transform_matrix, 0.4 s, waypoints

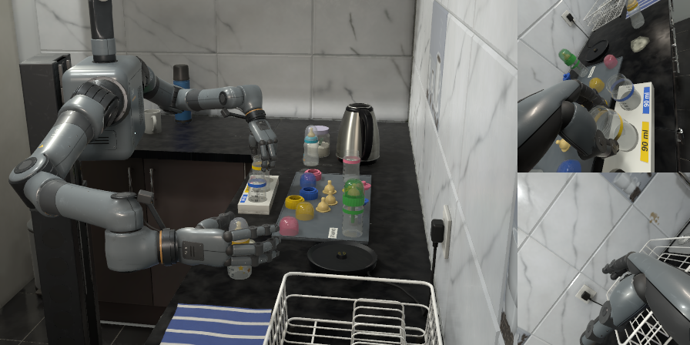R 434 -700 265, 75 66 1, 66 -75 0, 96, tips 17 -13 122, 29 106 123, 6 107 125, -18 107 121. L 478 136 114, 0 0 -100, -48 88 0, 48, tips 16 -13 124, 26 -78 125, 6 -77 125, -13 -42 57. Base. Camera 428 -1777 727, 2 95 -32, 100 -3 -1
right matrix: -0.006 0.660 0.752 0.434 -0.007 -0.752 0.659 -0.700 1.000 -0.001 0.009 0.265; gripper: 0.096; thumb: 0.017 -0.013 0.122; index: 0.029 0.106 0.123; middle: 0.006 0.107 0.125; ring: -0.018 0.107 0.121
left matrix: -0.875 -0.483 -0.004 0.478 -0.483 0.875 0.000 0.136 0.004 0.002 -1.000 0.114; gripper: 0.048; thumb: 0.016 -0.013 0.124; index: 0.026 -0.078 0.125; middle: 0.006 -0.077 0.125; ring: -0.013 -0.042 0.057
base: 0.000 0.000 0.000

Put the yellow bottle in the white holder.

right matrix: -0.006 0.660 0.752 0.434 -0.007 -0.752 0.660 -0.700 1.000 -0.001 0.009 0.265; index: 0.029 0.106 0.124
left matrix: -0.875 -0.483 -0.004 0.478 -0.483 0.875 -0.001 0.136 0.004 0.001 -1.000 0.106; gripper: 0.033; thumb: 0.019 -0.033 0.121; index: 0.025 -0.067 0.124; middle: 0.006 -0.068 0.122
